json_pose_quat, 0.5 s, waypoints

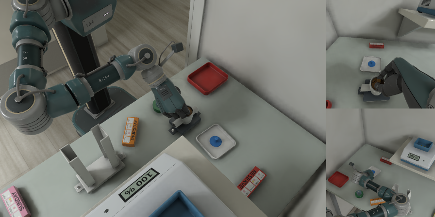R 552 -23 84, 23 41 -88, 87 -49 0, 1, tips 15 34 125, 16 57 126, 6 43 74, -10 40 66, -21 39 59. Camera 800 -410 738, -38 43 -82, 75 66 -1
{"arm": {"position": [0.552, -0.023, 0.084], "rotation": [0.121, -0.838, -0.489, -0.209], "gripper": 0.001, "thumb": [0.015, 0.034, 0.125], "index": [0.016, 0.057, 0.126], "middle": [0.006, 0.043, 0.074], "ring": [-0.010, 0.040, 0.066], "little": [-0.021, 0.039, 0.059]}}

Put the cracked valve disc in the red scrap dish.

{"arm": {"position": [0.551, -0.023, 0.111], "rotation": [0.119, -0.837, -0.491, -0.209], "thumb": [0.015, 0.042, 0.123], "index": [0.017, 0.051, 0.124], "middle": [0.006, 0.043, 0.068], "ring": [-0.010, 0.041, 0.060], "little": [-0.020, 0.040, 0.056]}}
